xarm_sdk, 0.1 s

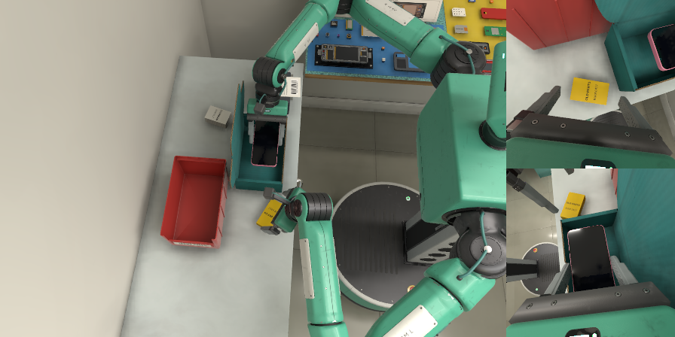R 571 -77 105, -1 53 -85, 100 0 0, 75. L 522 132 77, 40 -20 -90, -44 -90 0, 110. Base. Camera 526 465 1151, 6 -39 -92, -99 -10 -3
right.set_servo_cartesian([570.7, -77.4, 105.2, -179.7, -31.7, 90.1])
right.set_gripper_position(576)
left.set_servo_cartesian([522.4, 131.5, 77.2, 179.8, -26.5, -25.8])
left.set_gripper_position(850)
base.move(0.0, 0.0, 0.0)

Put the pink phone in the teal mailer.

right.set_servo_cartesian([573.6, -68.8, 99.5, -179.0, -32.6, 89.7])
right.set_gripper_position(515)
left.set_servo_cartesian([522.0, 131.2, 77.7, 179.9, -26.5, -25.8])
base.move(0.1, 0.0, 0.0)
